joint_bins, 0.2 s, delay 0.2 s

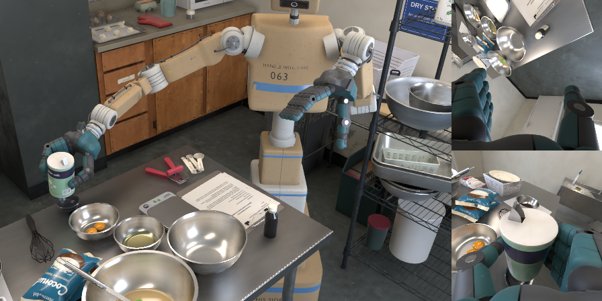R joints 12 65 64 47 -24 92, 627 -806 157, 82 -41 -41, -33 -91 24, 72, tips 0 -51 180, 43 46 183, 14 46 183, -14 46 183, -43 46 183. L joints 73 10 79 35 -107 -44, 702 1 412, 48 -42 -77, -4 86 -50, 156, tips 0 97 180, 43 -93 183, 14 -93 183, -14 -93 183, -43 -93 183. Torso joints 588. Camera 1987 -273 1113, -85 1 -53, -1 100 3

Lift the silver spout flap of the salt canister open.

123 126 124 94 129 134 93 128 128 128 128 128 128 128 128 128 128 128 128 128 128 128 128 128 127 128 128 128 255 128 128 128 128 128 128 128 128 128 128 128 128 128 128 128 128
